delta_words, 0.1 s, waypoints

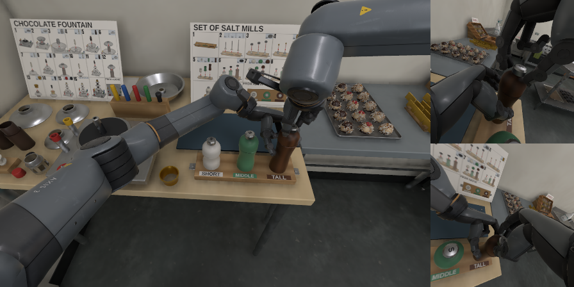R 186 346 362, -1 100 0, 63 0 78, 31, tips 17 23 123, 26 70 125, 6 71 124, -13 40 65. L 190 428 366, 31 61 -73, -92 1 -39, 56, tips 16 -10 124, 27 -83 125, 6 -83 124, -13 -40 67. Base. Head 0 49. Camera 1396, 0 75 66, 100 0 0

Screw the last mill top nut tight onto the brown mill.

R near 1 ccw 14 open 1t499500500i500500500m500500500r500500501 L right 0 tipaway 0 close 1t500501500i500500500m500500500r500500500 B500500500 E496502
